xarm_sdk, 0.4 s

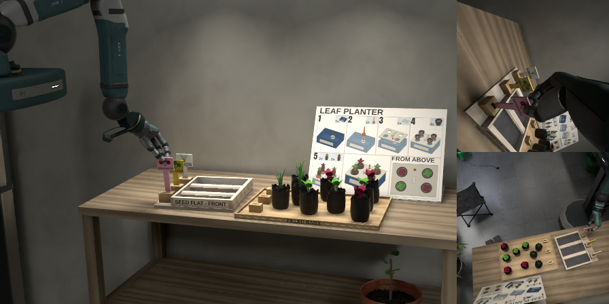R 291 441 155, 50 10 -86, -11 99 6, 0, tips 16 37 124, 22 52 124, 4 50 125. Base. Camera 1228 -1374 634, -36 91 -22, 93 36 -4
arm.set_servo_cartesian([291.0, 441.2, 154.6, 176.1, 30.6, -175.9])
arm.set_gripper_position(0)
arm.move_thumb(15.8, 37.2, 123.5)
arm.move_index(21.6, 51.8, 124.1)
arm.move_middle(4.0, 50.4, 124.9)
base.move(0.0, 0.0, 0.0)

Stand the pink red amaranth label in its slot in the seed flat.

arm.set_servo_cartesian([288.8, 441.4, 153.8, 176.5, 34.0, -172.8])
arm.move_thumb(16.5, 49.9, 119.1)
arm.move_index(20.1, 44.8, 121.1)
arm.move_middle(4.5, 44.6, 122.0)
base.move(0.2, 0.0, 0.0)
